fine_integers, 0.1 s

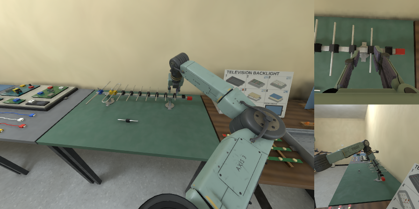R 867 62 149, 47 8 -88, 18 -98 0, 38. Base. Camera 240 21 505, 77 19 -61, 24 -97 0
86728,6212,14887,-29944,-2704,-7603,3812,0,0,0

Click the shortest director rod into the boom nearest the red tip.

84699,8596,15387,-29331,-4861,-7451,3818,2,10,-1
